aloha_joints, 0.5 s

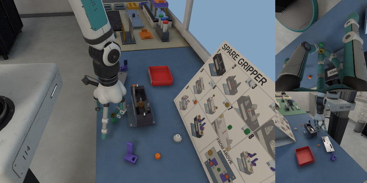R joints -43 26 140 0 14 37, 300 222 44, 0 0 -100, 100 10 0, 13, tips 0 -14 146, 95 -31 143, 9 12 146, -8 11 147, -99 -32 140. Torso joints 760. Camera 364 -261 548, 4 77 -64, 100 -6 0
[-0.743, 0.448, 2.447, -0.002, 0.242, 0.649, 0.08, 0.000, -0.014, 0.146, 0.095, -0.031, 0.143, 0.009, 0.012, 0.146, -0.008, 0.011, 0.147, -0.099, -0.032, 0.140, 0.760]

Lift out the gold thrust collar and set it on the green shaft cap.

[-0.744, 0.520, 2.432, -0.002, 0.186, 0.652, 0.00, 0.000, -0.008, 0.143, 0.100, -0.032, 0.140, 0.005, 0.008, 0.144, -0.005, 0.006, 0.143, -0.099, -0.032, 0.141, 0.760]
